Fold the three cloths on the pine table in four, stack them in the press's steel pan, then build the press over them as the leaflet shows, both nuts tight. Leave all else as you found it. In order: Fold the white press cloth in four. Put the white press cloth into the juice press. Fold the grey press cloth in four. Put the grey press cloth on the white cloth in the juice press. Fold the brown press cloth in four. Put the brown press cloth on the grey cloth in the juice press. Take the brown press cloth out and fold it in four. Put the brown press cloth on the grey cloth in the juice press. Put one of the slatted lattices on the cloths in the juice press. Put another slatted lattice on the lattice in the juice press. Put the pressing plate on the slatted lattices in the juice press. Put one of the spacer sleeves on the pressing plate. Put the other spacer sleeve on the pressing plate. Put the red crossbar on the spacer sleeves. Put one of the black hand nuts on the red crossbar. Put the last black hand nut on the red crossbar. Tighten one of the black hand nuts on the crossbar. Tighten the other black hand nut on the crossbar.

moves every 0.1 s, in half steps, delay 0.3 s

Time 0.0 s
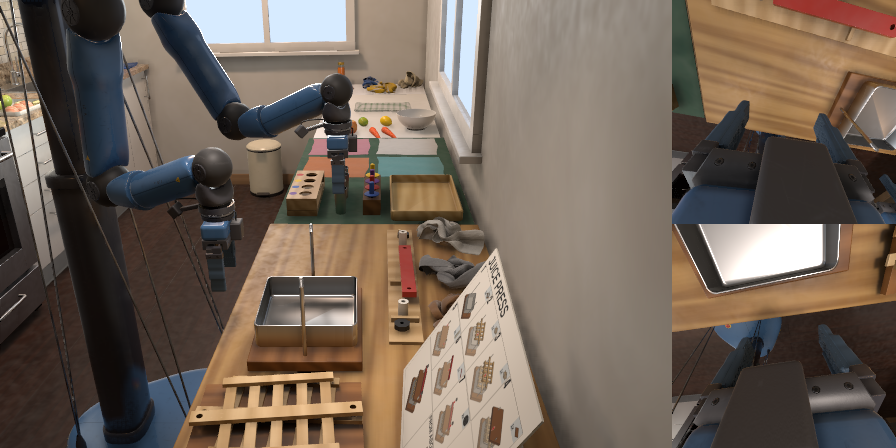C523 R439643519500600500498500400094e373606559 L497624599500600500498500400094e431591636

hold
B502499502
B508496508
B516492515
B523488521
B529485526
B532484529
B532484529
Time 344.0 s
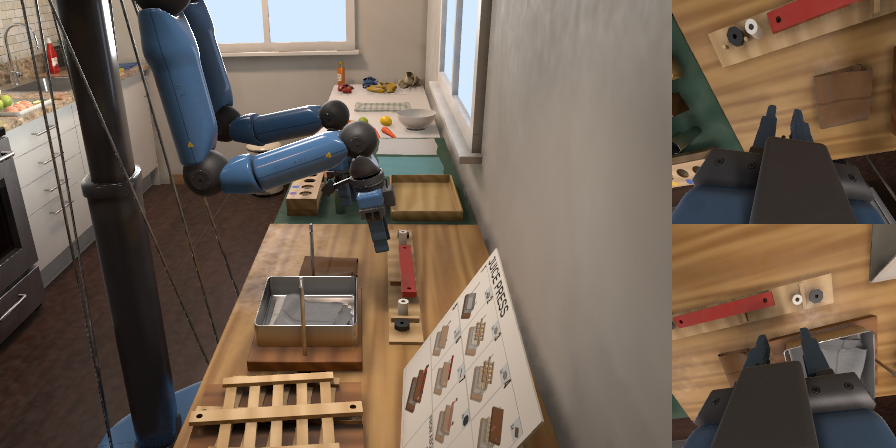C523 R520636540521598499489501401045e430595544 L505641617516599499448508415023e422594645

R473510593503504506500 L540488584506524489500
R470512593503504506500 L538492580506524489500
R469518589501502507500 L534496578507524490500
R467524584503502509500 L533498577509524492500
R466532580501502510500 L530500571509522492500
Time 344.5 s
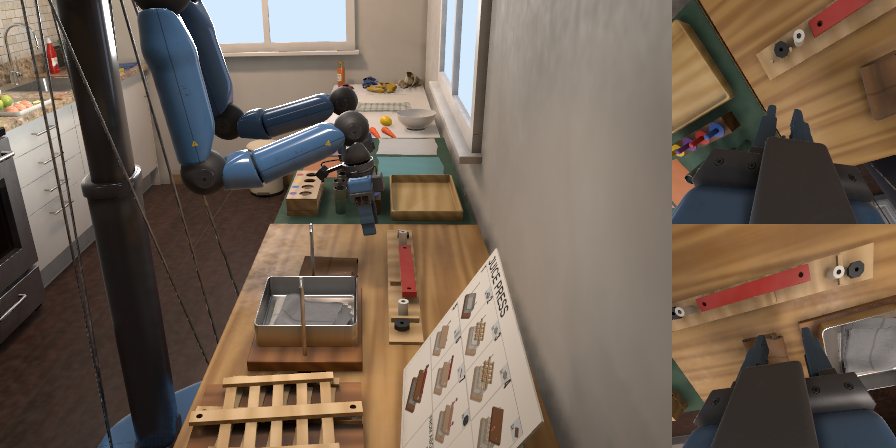C523 R515637564517599499486501401049e428596547 L516637641525597499431517429023e423594649

R465540576501502510503 L526498561507520493500
R463546571501502510500 L515498538506516494500
R461550566500502511500 L508500517504510496500
R464548555497502511500 L501500504503504497500
R470544543496502510500 L500498500501502499500
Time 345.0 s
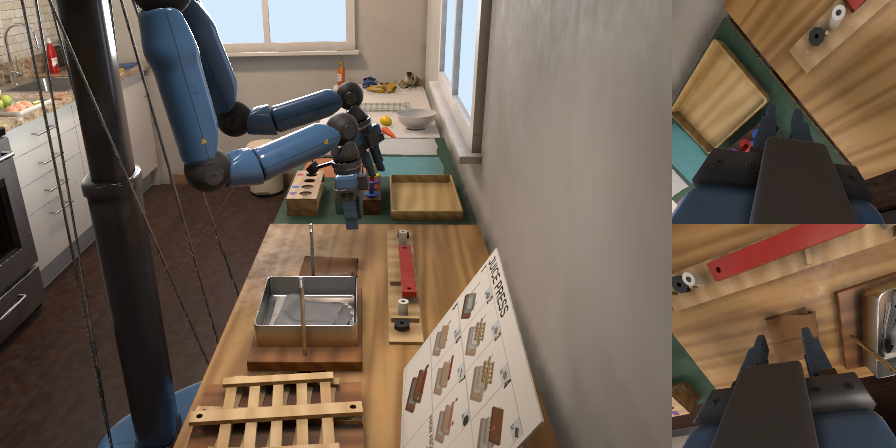C523 R505645587509600498484500401049e430595550 L525637661532595499419527448023e427593654

R474538531
R481528521499500504500
R488516511499500504500
hold
hold
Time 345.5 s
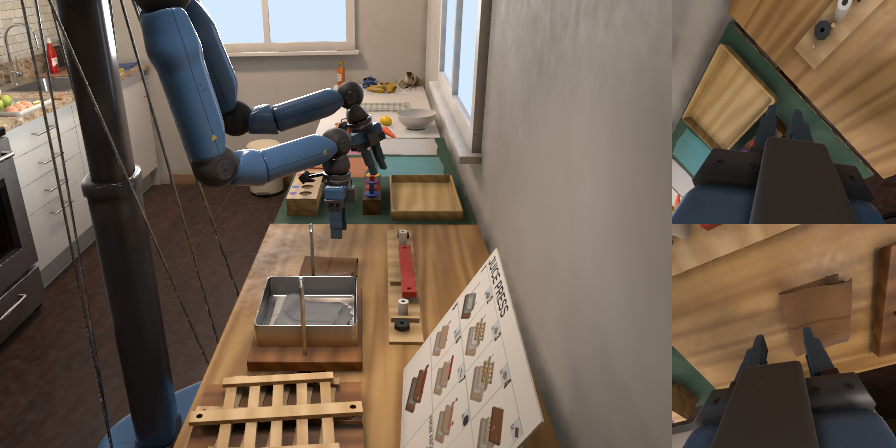C523 R495658601500600495482495402052e433594555 L526637664534594499417530453023e427593654

hold
hold
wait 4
R494510491500498500500
R489520480497496500500
R485528473497494500500
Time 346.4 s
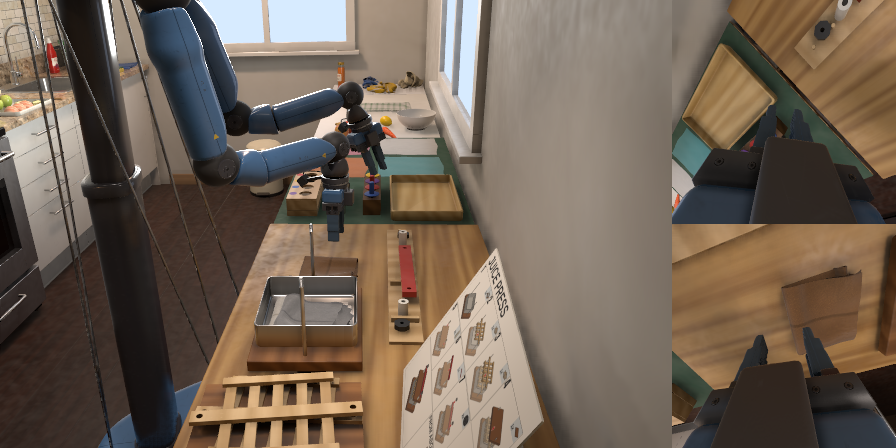C523 R495660602499600495482494402052e433594556 L526637663534594499417530452023e427593654

R486532471497492500500
R489534477496494501500
R493534487497496500500
R496530496
R497528497
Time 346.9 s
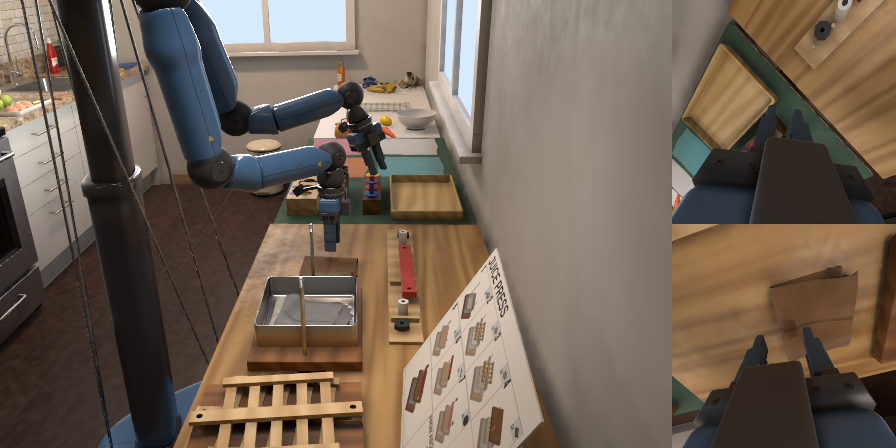C523 R492666597499600493487493401052e430595553 L526637663534594499417530452023e427593654

R499522499
R499516499
R499512499
R500508500500500500489
R500504497
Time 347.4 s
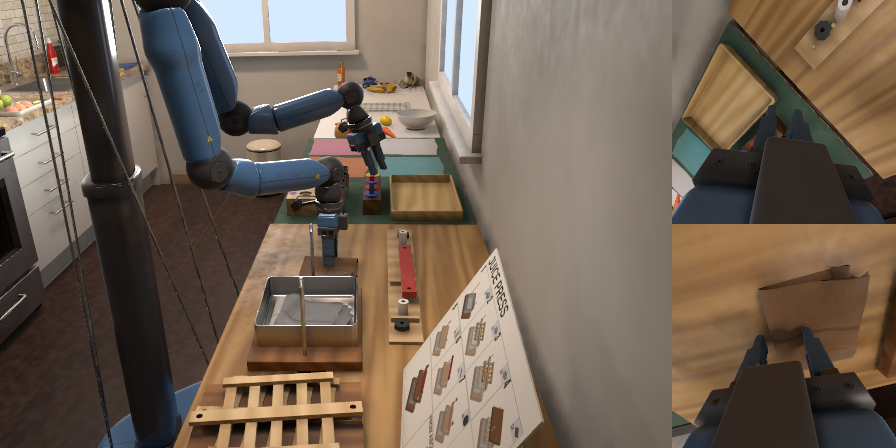C523 R491674595499600491488491401052e430595553 L526637664534594499417530452023e427593654

R499500493500500500480
R499500490
R499500490500500500471
R499500490
R497500491500498500490
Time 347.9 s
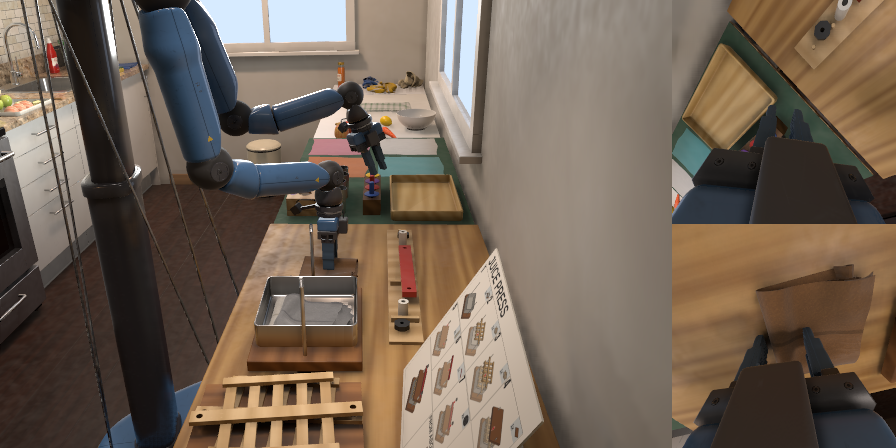C523 R491676594499600491488491401052e430595553 L526637664534594499417530452023e427593654

R497500491
R497502491500500500492
R500500492500502500492
R500500492500500500493
R499502493500500500493
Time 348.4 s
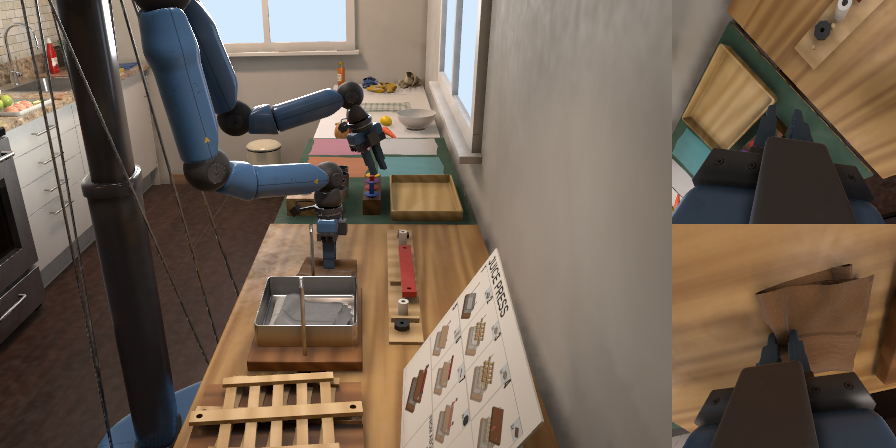C523 R490676591499600492489491401013e428595551 L526637663534594499417530452023e427593654

R499502499500500500494
hold
hold
hold
hold
hold
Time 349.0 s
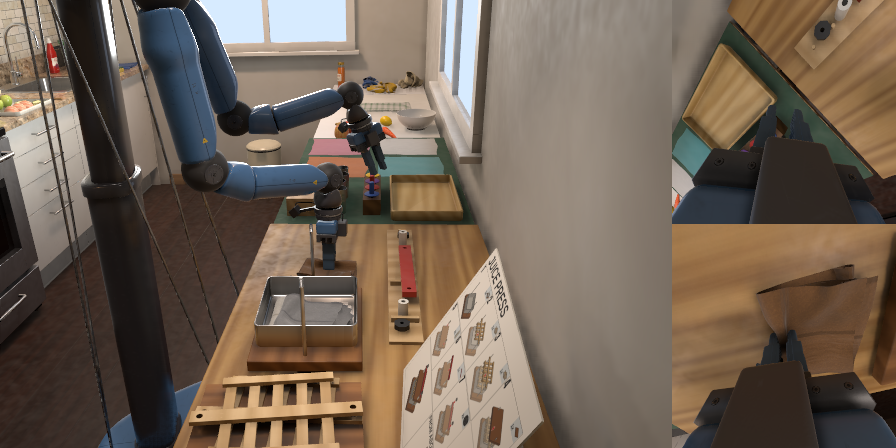C523 R490676590499600491489491401012e428595551 L526637663534594499417530452023e427593654

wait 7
R500496500
R500490500
R499484499503498500500
R499478499
R500472497503498500500
R501466496503498500500
R500462494501494499500
R502458493503490497500
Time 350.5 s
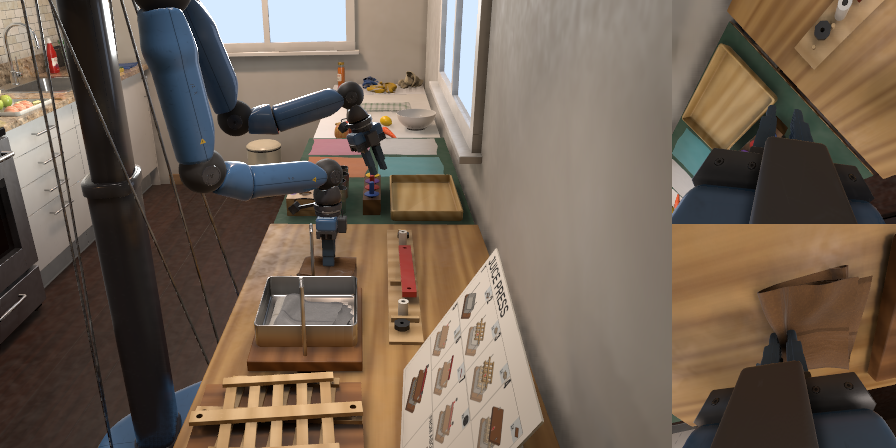C523 R490672590499600493490493401012e426596550 L526637663534594499417530452023e427593654

R504452487504486496500
R507446485504484496500
R509442483503484497500
R512442483501482496500
R514448486501478496500
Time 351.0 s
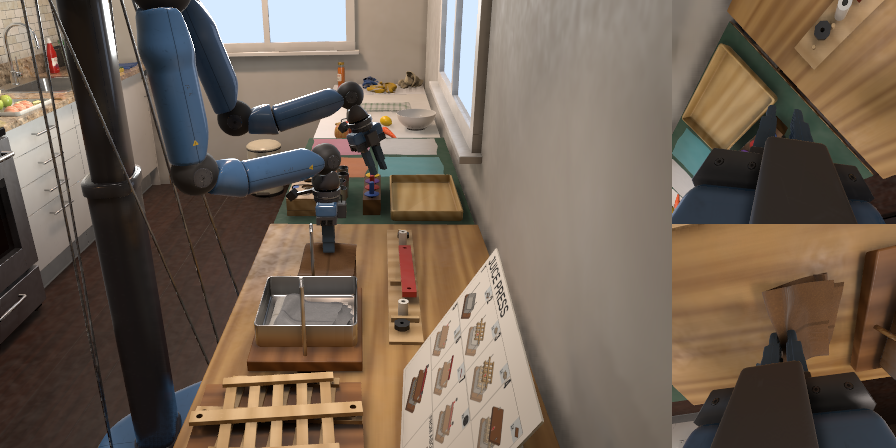C523 R491661588502600496497496400012e423596547 L526637664534594499417530452023e427593654

R519452488500476494500
R527456491497472494500
R535458494496470493500
R541460494496468493500
R543464492496468493500
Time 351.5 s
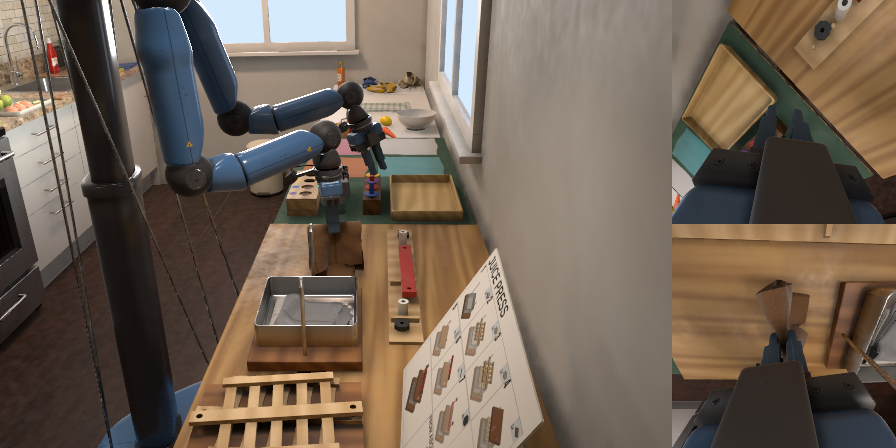C523 R495645583507600500519498402012e422596546 L526637663534594499417530452023e427593654

R538466491496468493500
R533468491496468493500
R524470488496468493500
R516472482494468494500
R515474475493470496500
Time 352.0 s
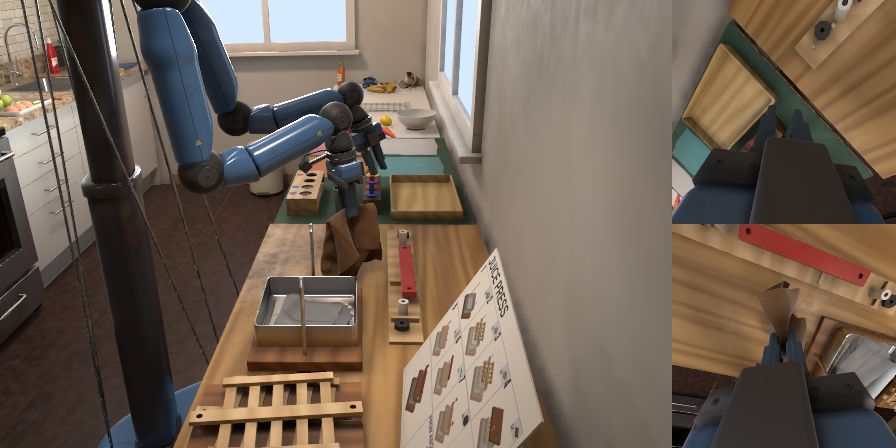C523 R505635582513599499546493411012e427596548 L526637664534594499417530452023e427593654

R515476469493470496500
R513476465493468496500
R511478462493468496500
R509480458493468496500
R506482455492468497500
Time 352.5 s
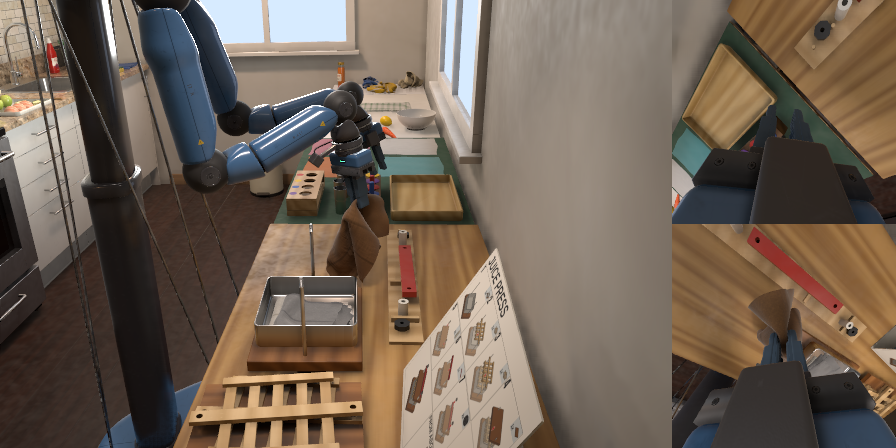C523 R511627575519598499572485432012e429596548 L526637663534594499417530452023e427593654

R504484452492468497500
R502488451493468496500
R500492448493472496500
R497494445493476496500
R493494438494478497500
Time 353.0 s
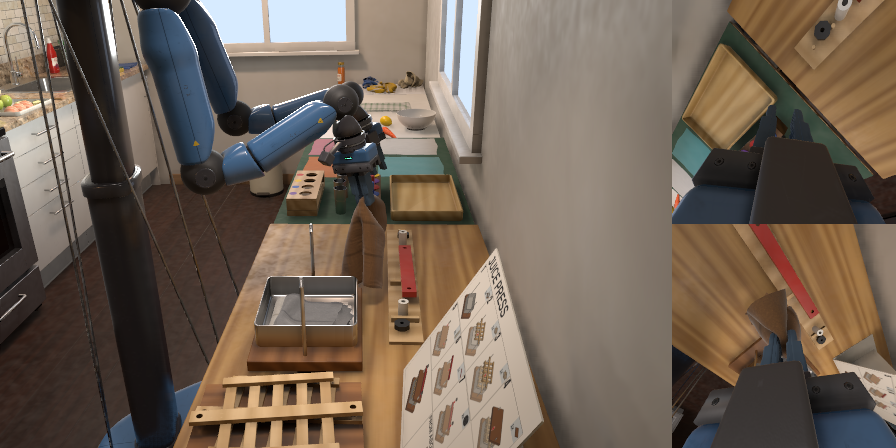C523 R513622564522597499587480456012e428596547 L526637663534594499417530452023e427593654

R487494429493480498500
R484494426493480498500
R482496426493480498500
R480498428494480497500
R480500433494482497500
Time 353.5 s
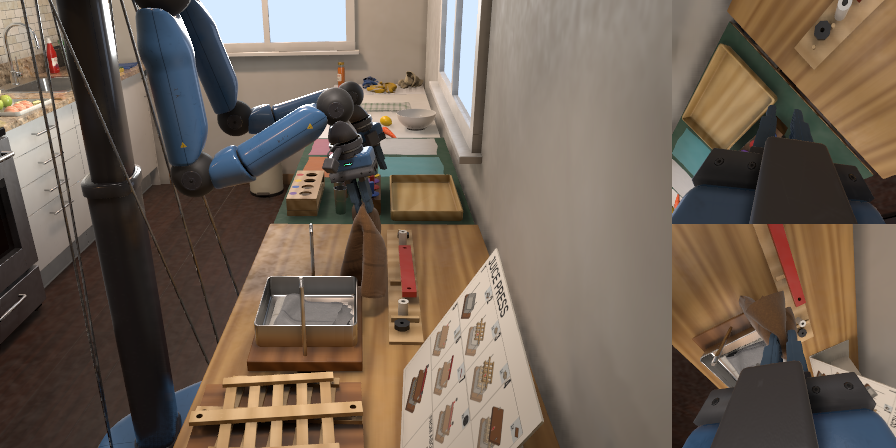C523 R512621547526597500594475479012e423596545 L526637663534594499417530452023e427593654

R478506443494488500500
R478512452497494503500
R480518459499498504500
R481522466
R483522477500500503500
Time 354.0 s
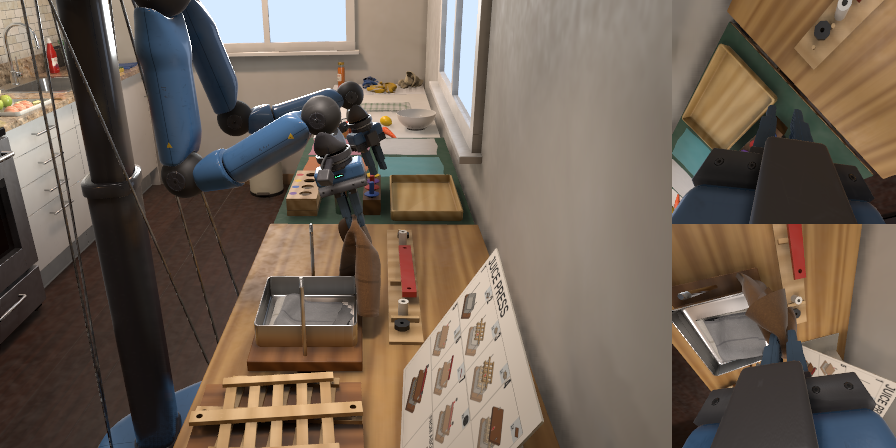C523 R506621527527596500596473497012e418596545 L526637663534594499417530452023e427593654

R486518486
R492508491
R497502497
hold
hold
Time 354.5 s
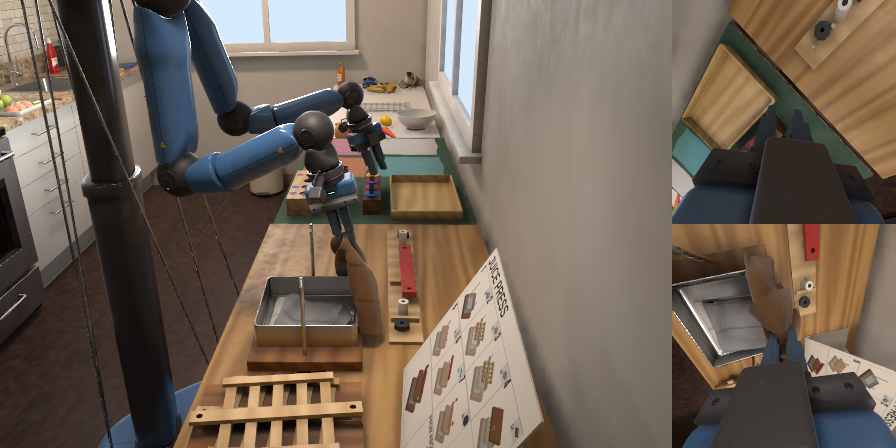C523 R501626520525597500597475498012e416596546 L526637663534594499417530452023e427593654

hold
hold
hold
hold
hold
hold
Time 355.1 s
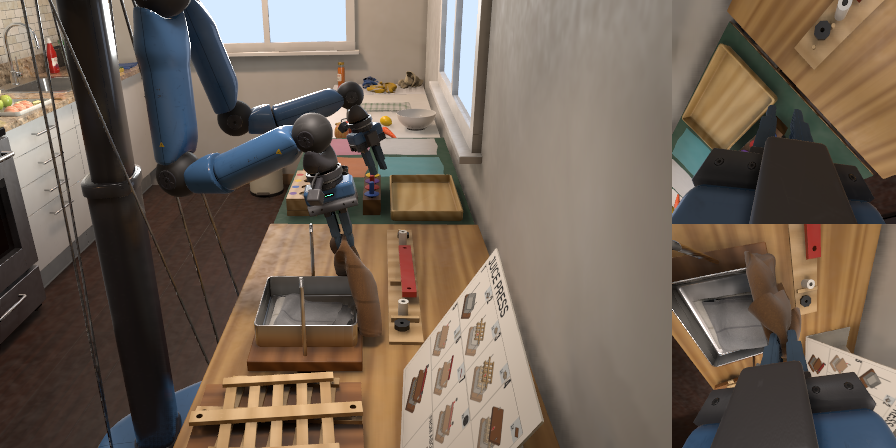C523 R501627520525597500597475498012e416596546 L526637663534594499417530452023e427593654

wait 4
R504490499499500499500
R510478499499500496500
R516470499499500493500
R518464499500500492500
R520456500502500490500
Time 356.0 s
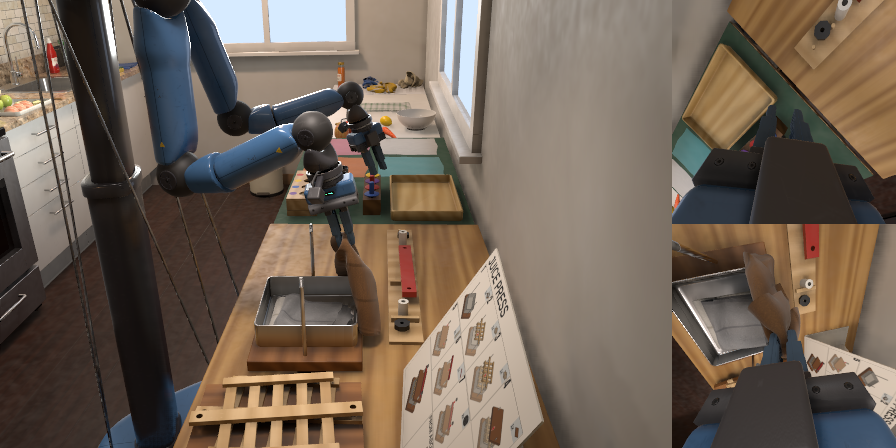C523 R502624519526597499597474498012e417596545 L526637663534594499417530452023e427593654

R523450500500502489500
R524448499500502489500
R525446500500500489500
R527440502500500486500
R530434505500502483500
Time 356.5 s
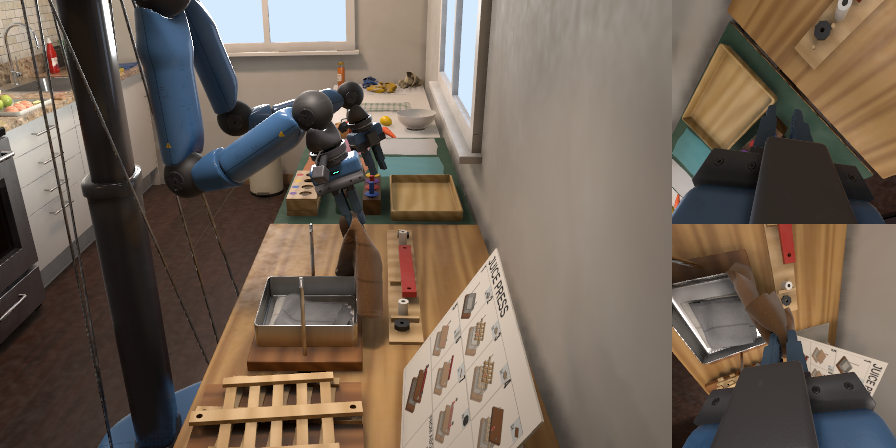C523 R508613519534594499594466497012e420596544 L526637663534594499417530452023e427593654

R531434509502504482500
R528438515502504482500
R524450522505506485500
R519464529509510489500
R519472546511514492500
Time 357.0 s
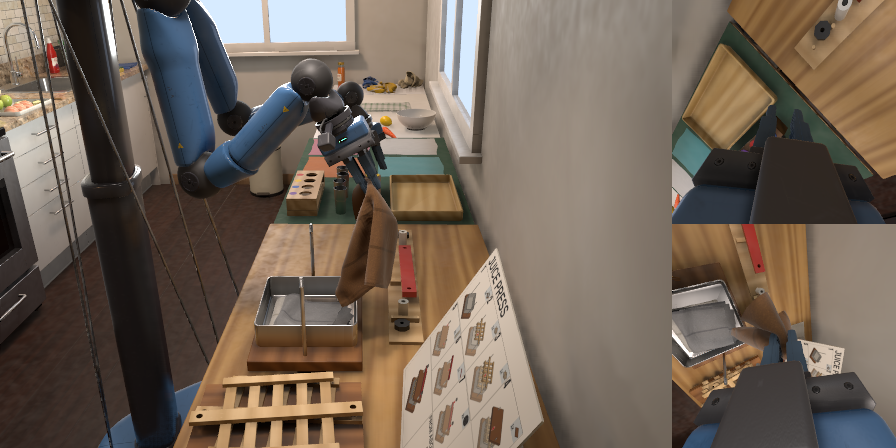C523 R515596521548588499588452495012e428596541 L526637663534594499417530452023e427593654

R517478564516516493500
R516482579517516495500
R514484589517516495500
R511488592516518496500
R508492589516518496500
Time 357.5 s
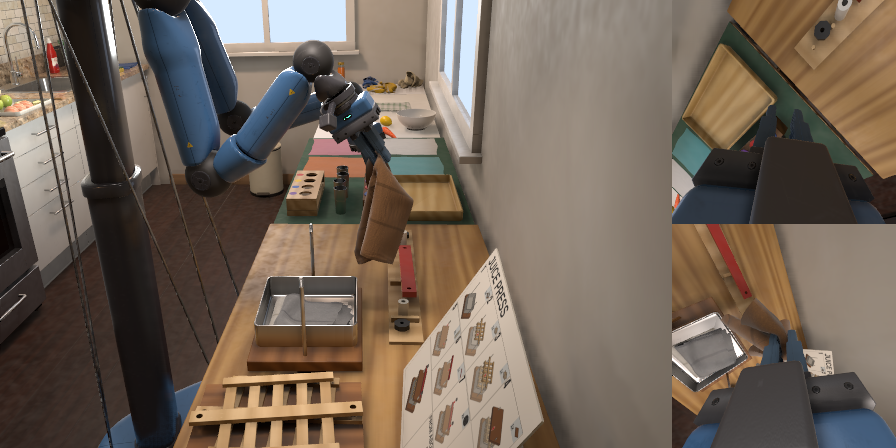C523 R521587536556583501581446477012e432595543 L526637663534594499417530452023e427593654

R504496585518516499500
R501498579520514500500
R500500578518516502500
R499502579518516502500
R499502579518514502500
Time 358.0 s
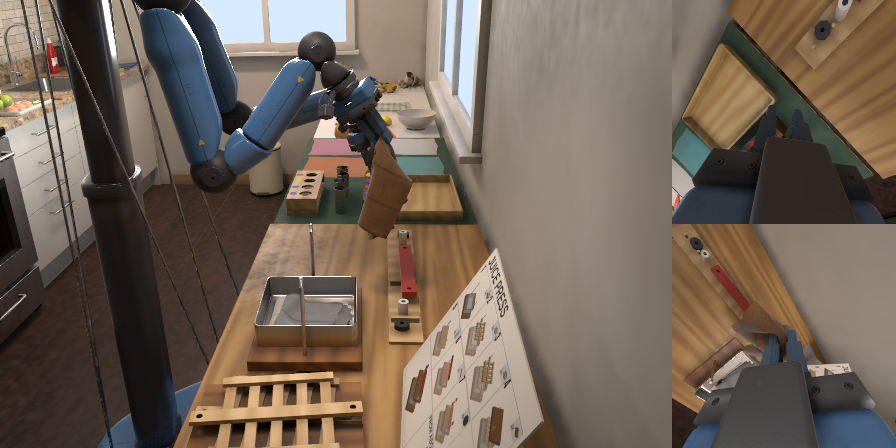C523 R523585558558581504575449458012e434595546 L526637664534594499417530452023e427593654

R497502578520514503500
R494502578520516503500
R494504578517516503500
R492506572516514502500
R492506561516512502500
